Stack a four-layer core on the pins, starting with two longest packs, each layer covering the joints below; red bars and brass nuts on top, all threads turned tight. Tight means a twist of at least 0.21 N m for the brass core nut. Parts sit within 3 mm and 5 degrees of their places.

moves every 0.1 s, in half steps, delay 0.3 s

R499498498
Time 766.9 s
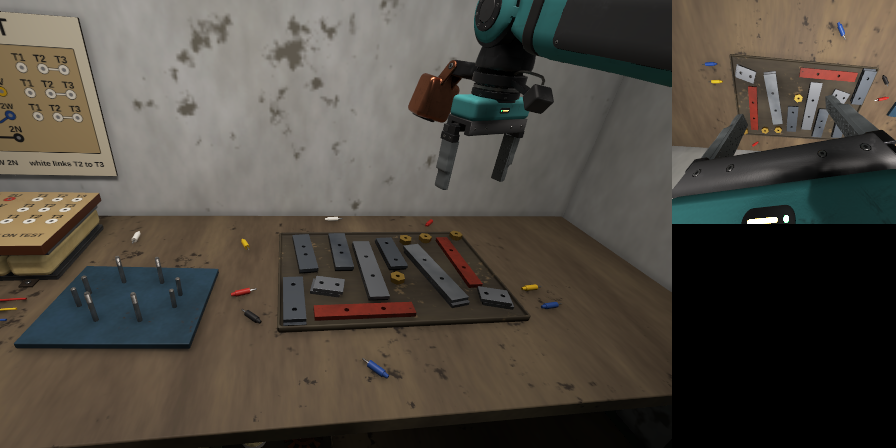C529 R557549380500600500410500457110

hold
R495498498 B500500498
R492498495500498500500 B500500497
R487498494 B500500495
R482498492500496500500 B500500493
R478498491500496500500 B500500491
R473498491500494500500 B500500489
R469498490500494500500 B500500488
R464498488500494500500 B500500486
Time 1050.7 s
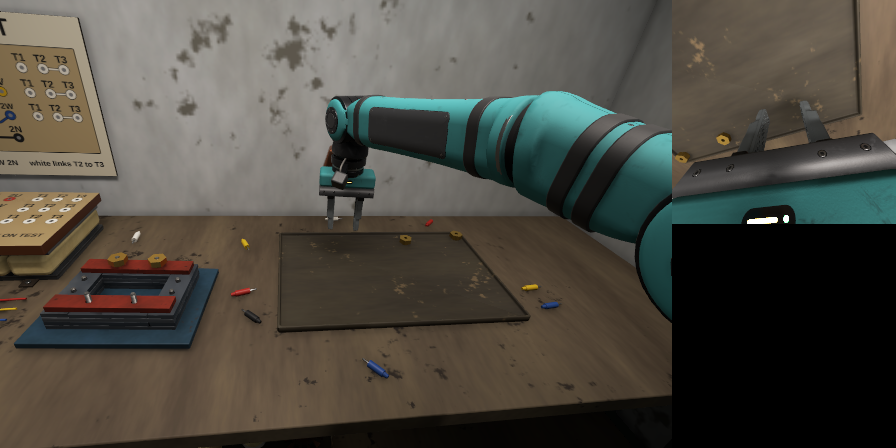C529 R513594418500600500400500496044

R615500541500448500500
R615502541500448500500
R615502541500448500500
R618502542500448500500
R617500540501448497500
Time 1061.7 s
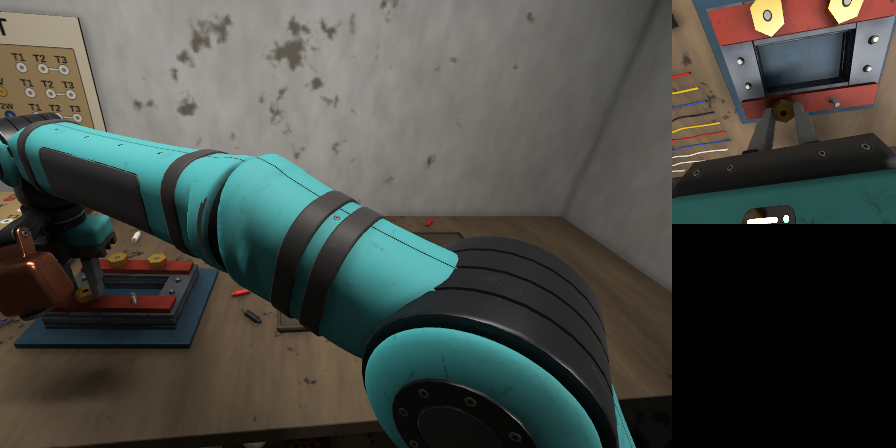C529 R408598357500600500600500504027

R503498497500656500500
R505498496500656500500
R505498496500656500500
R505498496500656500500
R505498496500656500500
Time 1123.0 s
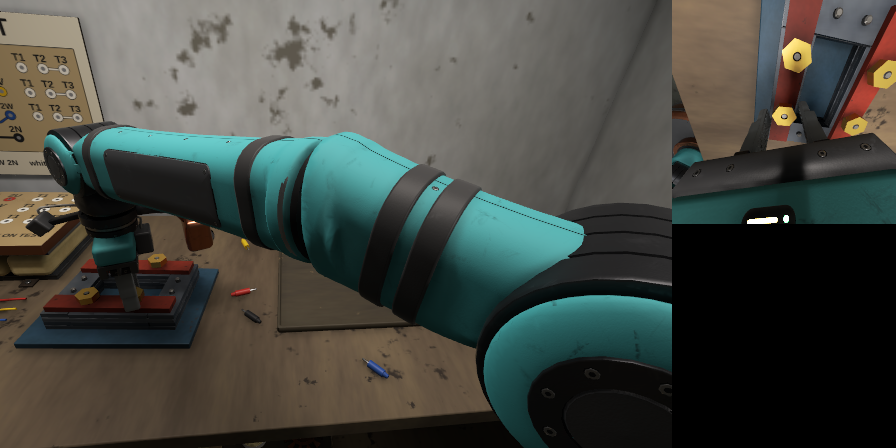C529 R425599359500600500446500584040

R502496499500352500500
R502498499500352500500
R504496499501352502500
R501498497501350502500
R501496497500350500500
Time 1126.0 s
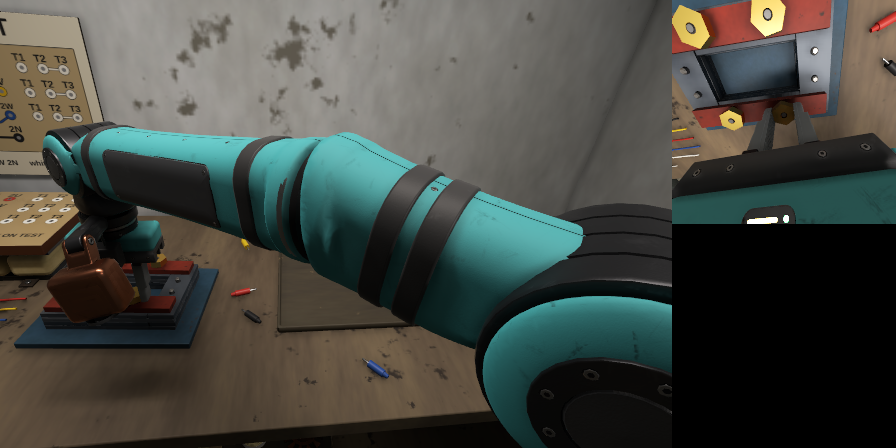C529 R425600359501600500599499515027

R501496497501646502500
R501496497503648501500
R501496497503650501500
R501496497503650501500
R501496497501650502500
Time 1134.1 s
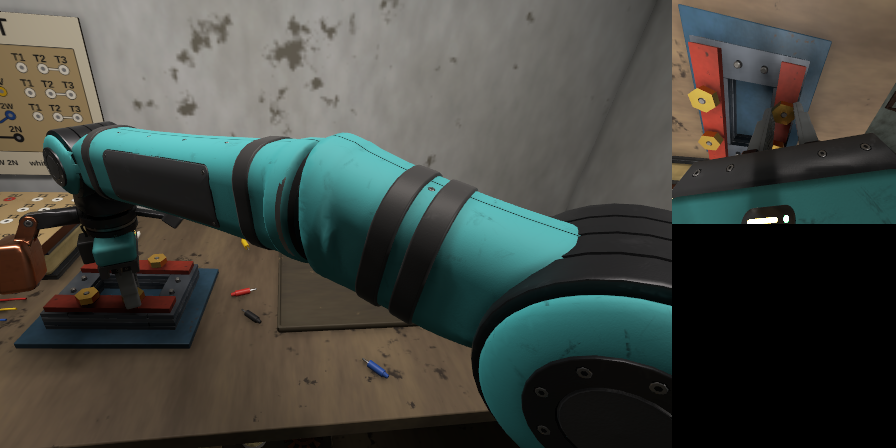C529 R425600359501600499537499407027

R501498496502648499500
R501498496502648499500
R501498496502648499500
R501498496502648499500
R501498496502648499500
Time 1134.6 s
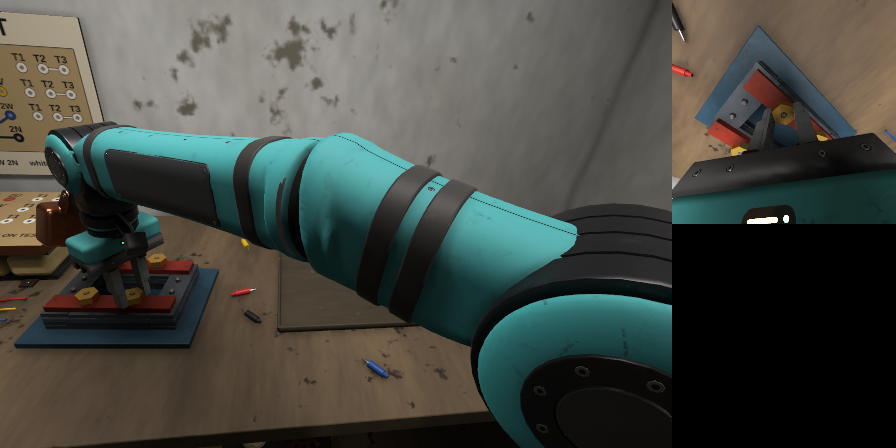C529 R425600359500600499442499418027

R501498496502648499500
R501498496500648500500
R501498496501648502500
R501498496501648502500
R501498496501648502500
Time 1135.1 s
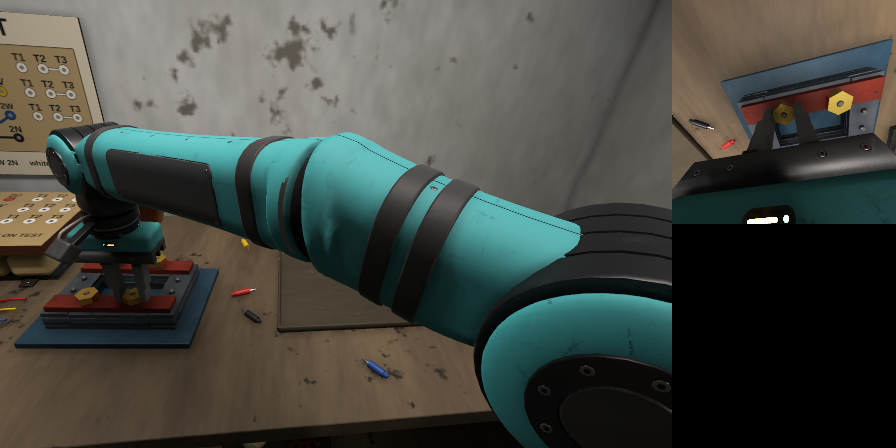C529 R425600359500600499400500504027

R501498496500648500500
R499498496500648500500
R499498496501648502500
R499498496501640502500
R499498496501604502500
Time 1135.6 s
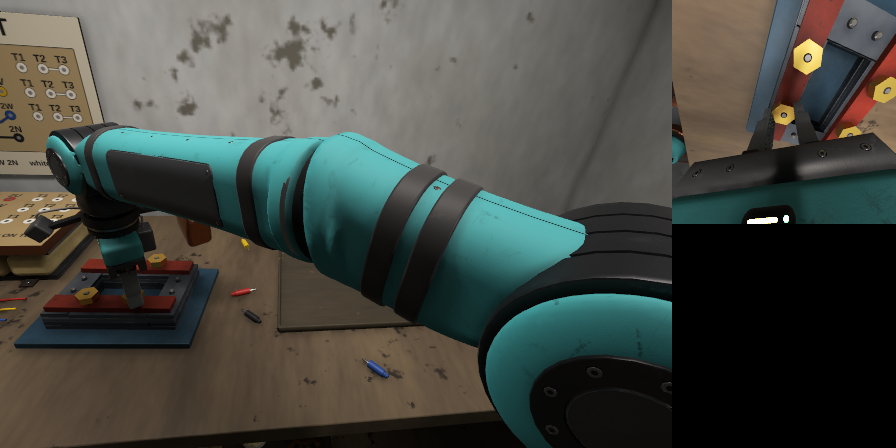C529 R425600359500600500449500586027

hold
hold
hold
hold
hold
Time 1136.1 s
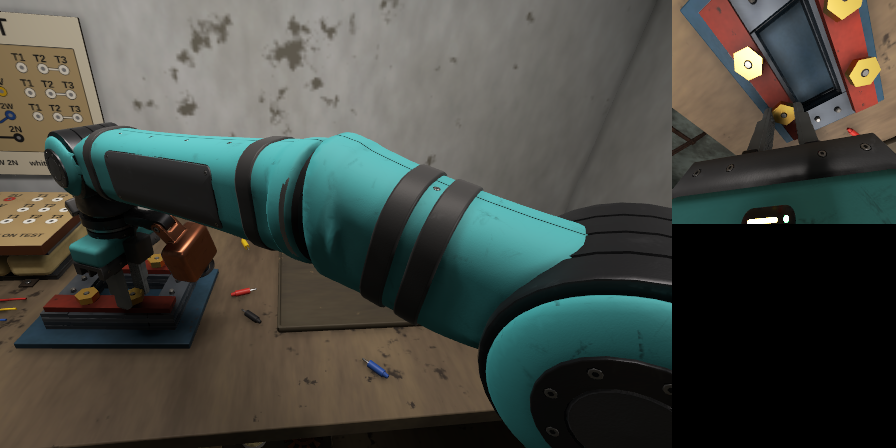C529 R425600359500600500528500596027

R499498496500504500517
hold
hold
R504496499
R504490499501500502500
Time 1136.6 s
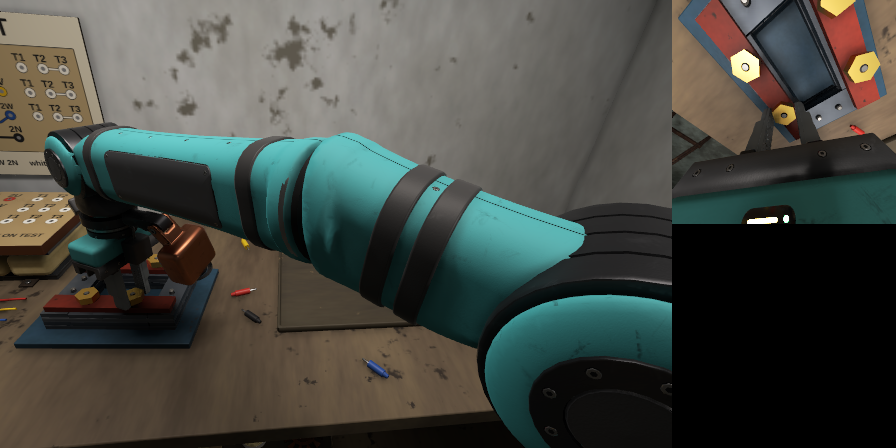C529 R425600359500600500531500595041

R504482499
R501460497501500502540
R502434495500500500540
R503406486500500500540
R506384470500500500534
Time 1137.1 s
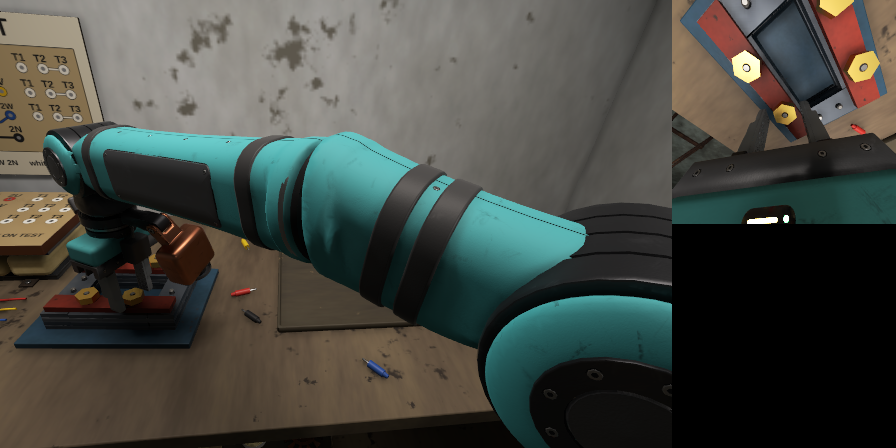C529 R425599359500600500532500595045

R509378448
R510386422
R513408406
R515432401
R513456412
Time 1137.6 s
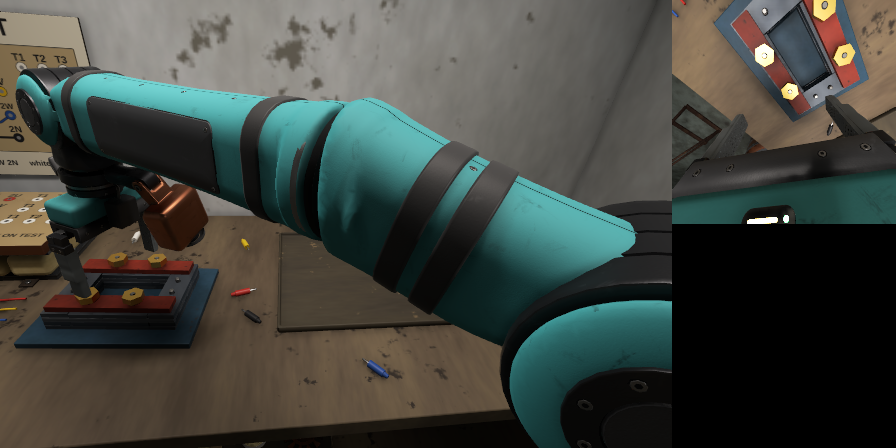C529 R426581354499600500532500595110

R511474436
R506486459
hold
hold
hold
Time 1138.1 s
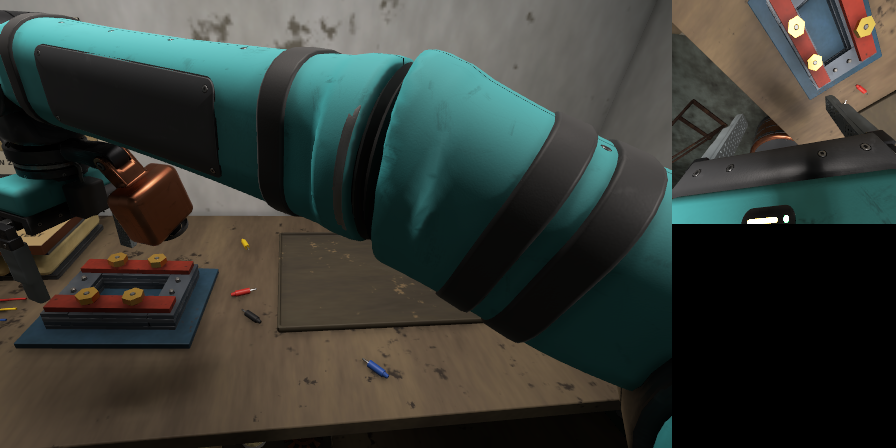C529 R428570338500600500532500595110

hold
hold
hold
hold
hold
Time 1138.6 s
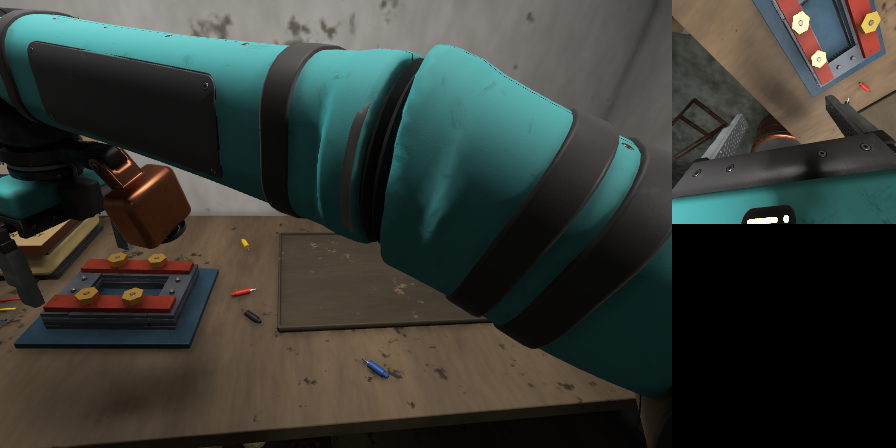C529 R428569336500600500532500595110

hold
hold
hold
hold
hold
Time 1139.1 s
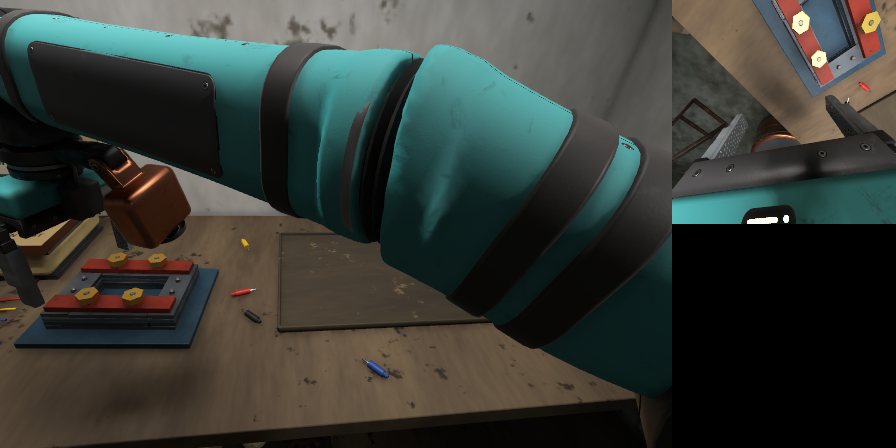C529 R428569336500600500532500595110

done
